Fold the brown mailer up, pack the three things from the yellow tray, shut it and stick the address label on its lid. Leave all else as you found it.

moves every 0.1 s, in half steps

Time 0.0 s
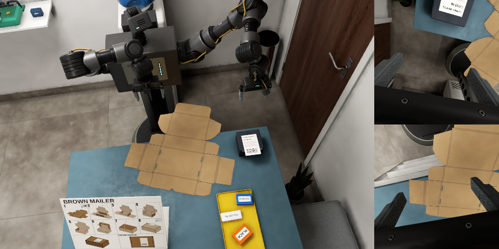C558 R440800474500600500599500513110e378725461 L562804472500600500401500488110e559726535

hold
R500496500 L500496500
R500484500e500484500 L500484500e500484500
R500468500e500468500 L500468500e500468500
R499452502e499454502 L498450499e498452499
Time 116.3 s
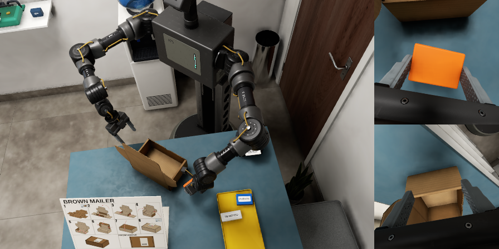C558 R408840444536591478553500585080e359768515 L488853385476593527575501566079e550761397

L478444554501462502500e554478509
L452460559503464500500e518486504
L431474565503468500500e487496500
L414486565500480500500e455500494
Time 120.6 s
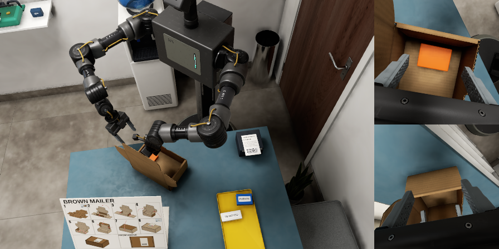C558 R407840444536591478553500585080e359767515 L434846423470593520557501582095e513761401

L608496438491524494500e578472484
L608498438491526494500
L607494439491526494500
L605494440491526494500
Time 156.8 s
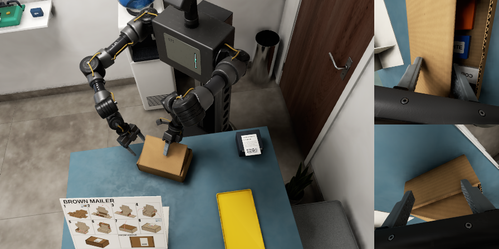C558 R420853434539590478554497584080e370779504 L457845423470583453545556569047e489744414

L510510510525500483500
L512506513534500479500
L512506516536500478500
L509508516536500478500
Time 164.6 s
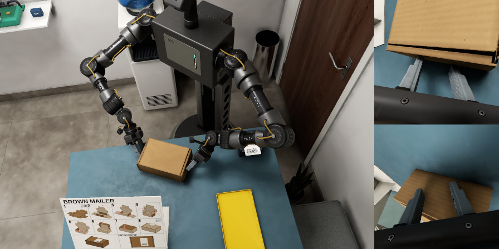C558 R421861431532573440525555580044e361796520 L482861411439573469526555580044e578781406

R514488499500498497500 L486486505504504502500
R512480503512496493500e503470480 L484480512514504499500
R512476509528496487500 L483476518529502495500
R510472513536498485500 L481472522538502491500e460440477
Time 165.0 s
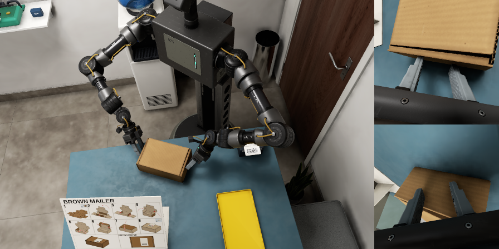C558 R421859431533576444526550583044e361791518 L482859412440576473527550582044e576776404

R511474514538498484500 L482474519542502489500e460440477
R510474513539498483500 L483476521542502489500e461446482
R511478514539498483500 L484478522542502489500e468462487
R511480514539498483500 L484478522543502490500e470468490
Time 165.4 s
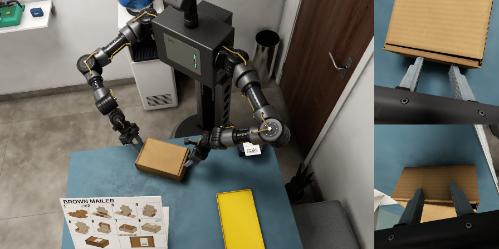C558 R420854435540585467530521593044e364782511 L481854416448585497530521593044e570766401

R511480514538498484500 L483478521541500491500
R510482513538498484500 L483482521541500491500
R508484514541500484500 L483484521540500490500
R498490517540500487500 L492490519540500487500
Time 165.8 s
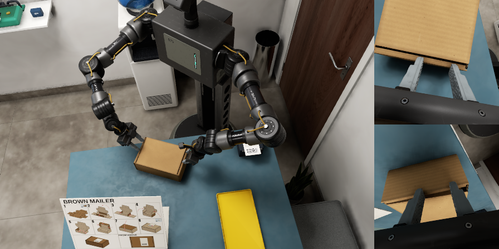C558 R421851438549587490530494595044e370777503 L478851419454587520531494595044e565762400

R496490518540500487500 L496490518540500487500
R496492518540500487500e564472446 L497494520540500487500
R496494518540500487500e577468439 L496496518540500487500
R496496518539500488500e587474436 L496500518540500487500
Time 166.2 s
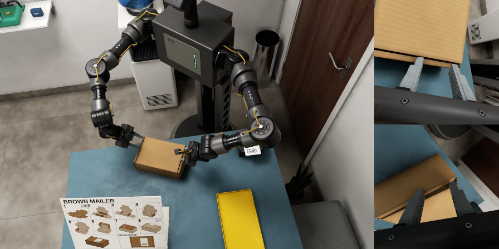C558 R420849441557581513528467590044e382772492 L477848423461582542529468590044e560762399

R495498516537500489500e599486442 L498502517539500485500
R496500508525500493500e575496460 L498506514527500489500
R497504502512500499500e537502479
hold
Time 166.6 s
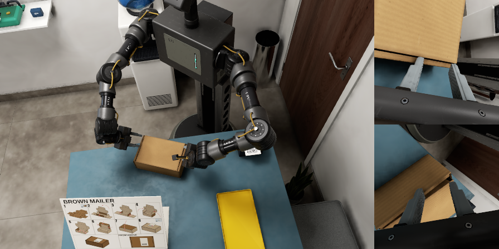C558 R420848443561575526526451583043e395770485 L477847424465575556527452583043e556763398

hold
R476494508e483486508 L521500501
R460486513498500501460e464478515 L540492497502502499460
R464490515487496500460e435480534 L542498499489502506460
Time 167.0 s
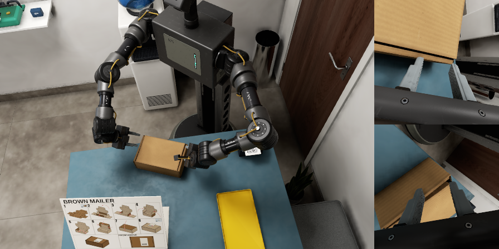C558 R417848444561575526526450583044e392768486 L479847424465575556527451583044e560763399

R484504512472492499460 L525504503476504515460
R494512509462490499469 L517512509469504521500
R493514508457490500500 L513514510465504524471
R494514505457490500500 L513514508465504524500e555508519
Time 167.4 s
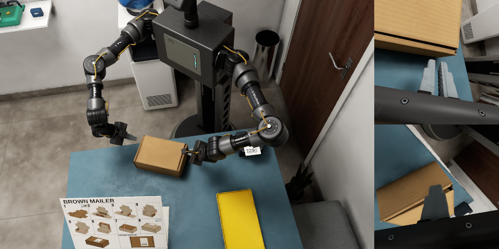C558 R413849446560579512521470593000e375769498 L484849425457580543534471589000e570764401

R496514505459490499500 L513514508467504523500e551510517
R498512504459490499500 L515514506468504524500e553518520
R499518506462492499500 L513520510470502523500e549522521
R510544507472494499500 L501544514476502515500
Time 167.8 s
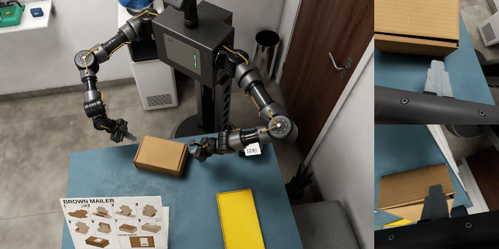C558 R413851447560580494514496599000e363773510 L487852426445579526539496592000e580767405

R522568506483496498500 L486566518486500508500
R528560501 L474558515495500504500
R528532494497500500500 L472532509
R526506491 L476506505
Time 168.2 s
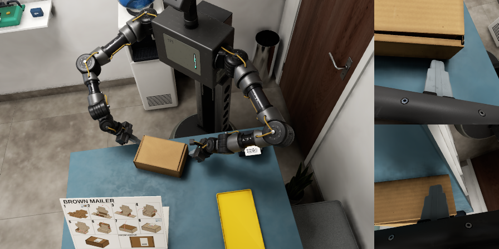C558 R417861447561578490512504599000e363782512 L483862429442579522539503592000e575773404

R522500496 L483498508
R516498498 L486498508
R513500498 L486500505
R515500496 L485500504
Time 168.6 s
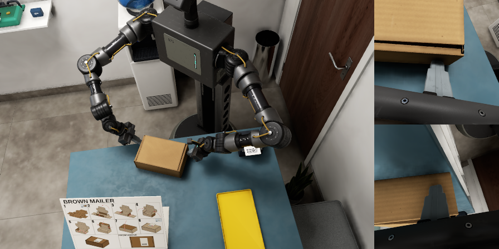C558 R420861446560579489513504599000e364782511 L481862430443579521539503592000e573773403

hold
hold
R515492494 L486492501
R513486490 L485484496
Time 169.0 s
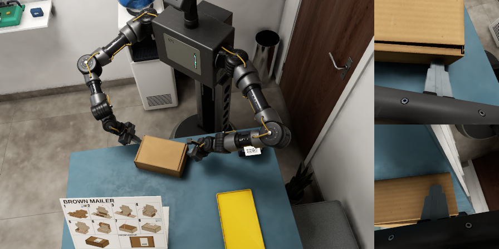C558 R420861446560580489513504599000e364782511 L481862430443580521539503592000e573773403

R512474486 L484474492
R512468483 L482466489
R513462480 L482460486
R510460477 L481458482
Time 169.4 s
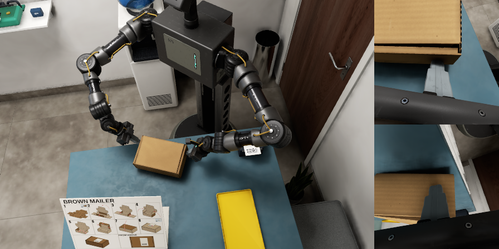C558 R419856444559580489513504599000e365778510 L480856427444580521539503592000e573770403

R508458471 L480456477
R507460470 L479458476
R510474477 L481472485
hold
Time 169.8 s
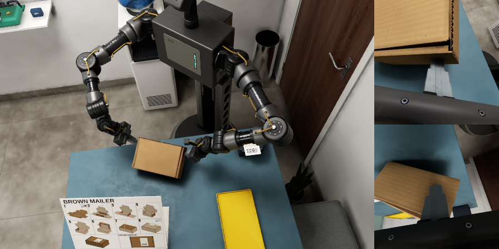C558 R418850439559580489513504599000e366774507 L479850423444580521539503592000e574766403

L487494502
R516496498
hold
hold
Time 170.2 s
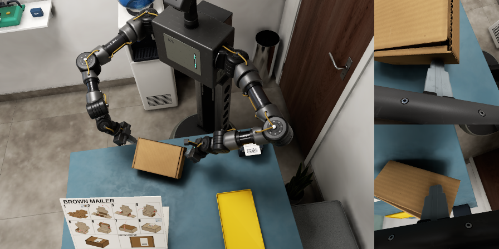C558 R418849439559580489513504599000e366774507 L479849423444580521539503592000e574766403

hold
R512486483 L483482491e492486496
R509472468 L479470476
R505464456 L475462464
R505466454 L474464459
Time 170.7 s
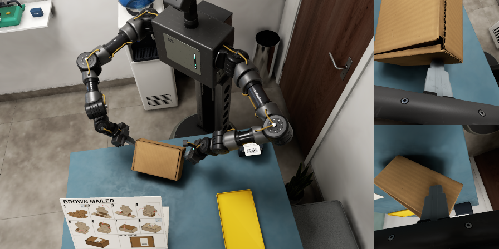C558 R416845435559580489513504599000e369771503 L478846418444580521539503592000e574763403

R502468450 L473466455
R503472448 L473470455
R503478448 L473474455
R504482449 L473478455
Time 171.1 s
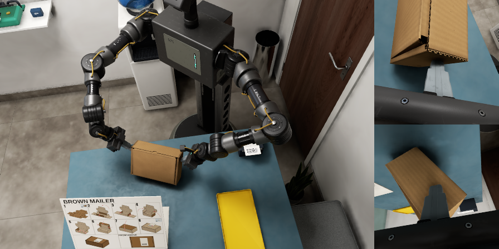C558 R414841427560580489513504599000e377766496 L476841410444580521539503592000e572760402

R505486454 L474484459
R507490460 L477488467
R509494473 L480490480
hold
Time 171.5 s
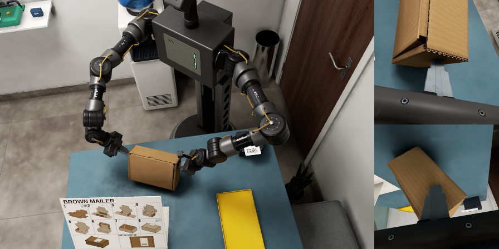C558 R412838419560580489513504599000e387765489 L473839402444580521539503592000e569759401

hold
hold
hold
hold
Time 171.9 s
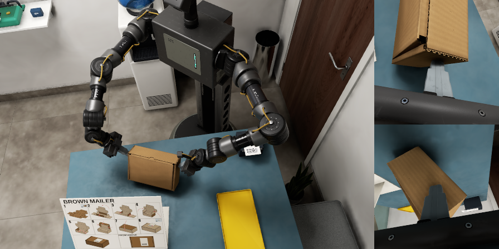C558 R412838418559580489513504599000e388765489 L473839402444580521539503592000e569759401

R522502513 L493500520
R526506531 L496502538
R529510545 L500506553e512504503
R529512551 L498508557
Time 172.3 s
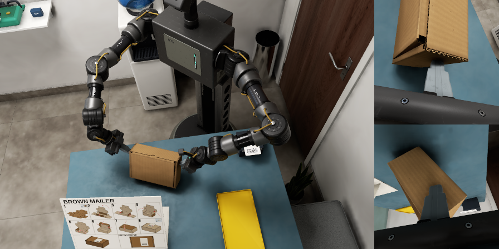C558 R413839422559580489513504599000e380766493 L474840405444580521539503592000e571760402

R530516550 L500514556
R531522547 L501520554
R531526544 L502526552
R530534543 L500532550
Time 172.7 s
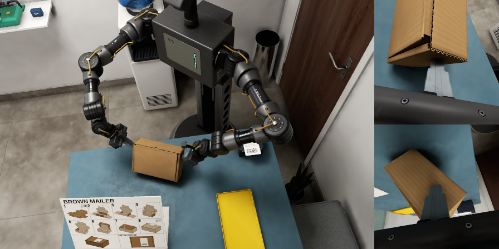C558 R415842432559580489513504599000e370770502 L477843415443580521539503592000e573762403

R529542538e476530528 L499540546
R528544534 L497542540
R527542532 L496538538
R526538531 L496536538
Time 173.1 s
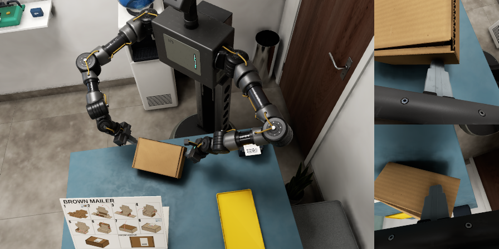C558 R418851440559580489513504599000e366775508 L479852424444580521539503592000e574767403

R523538527 L495536534
R523538523 L493534528e488524497
R522536516 L491532522e482520496
R520530510 L491526517
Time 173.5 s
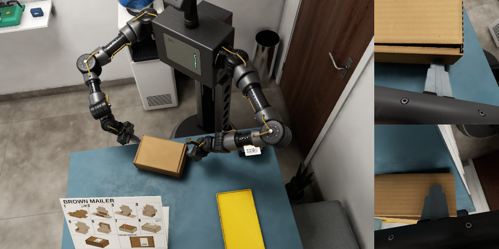C558 R419858445559580489513504599000e364781511 L480858428444580521539503592000e573771403

R519518505 L488514511
L488504507
L488498504
hold
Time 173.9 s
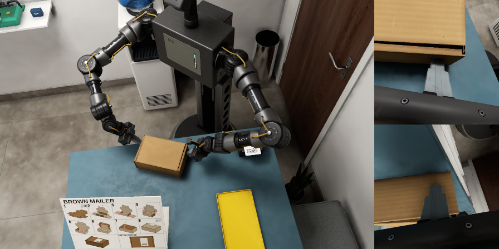C558 R420861446559580489513504599000e364782511 L481861430444580521539503592000e572773402

hold
R506500501 L497496502
R497500502 L506498501
R486502505 L516500498
R476498505501500502540 L521496494500500500500
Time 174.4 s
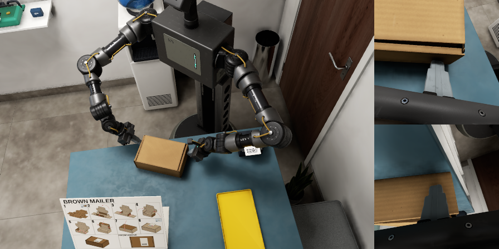C558 R419861446561579489512504599000e364783512 L482861430443579522539503592000e574773403

R468466491504508512540 L515464494499492488500
R464430472510516523540 L504428495496484475500
R463406461510520530540 L492412499493480468500
R464408462513520530540 L481420502492482463500e394402473
